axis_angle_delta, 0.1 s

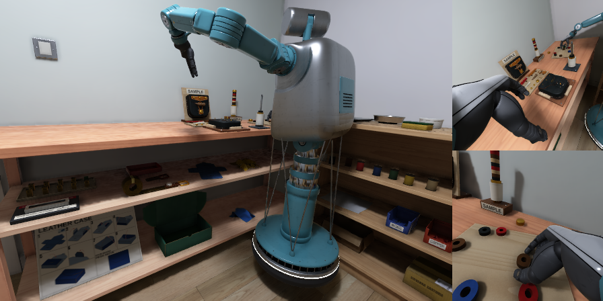R 525 -408 843, 6 49 -87, 99 -12 0, 25, tips 15 18 124, 15 73 126, 6 44 75. L 356 450 1102, -19 -28 -94, -82 58 0, 81, tips 15 1 124, 21 -95 126, 5 -95 125. Base. Camera -459 1005 996, 70 -67 -24, -68 -73 5

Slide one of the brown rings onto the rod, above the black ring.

right position: -0.1 0.0 0.0; rotation: -0.91 0.08 -0.40 0.1; gripper: 1.9; thumb: 0.0 0.3 0.0; index: 0.0 -0.6 0.0; middle: 0.0 0.0 0.0
left position: 0.0 0.0 0.0; gripper: 8.1; thumb: 0.0 0.0 0.0; index: 0.0 -0.1 0.0
base: 0.0 0.0 0.0
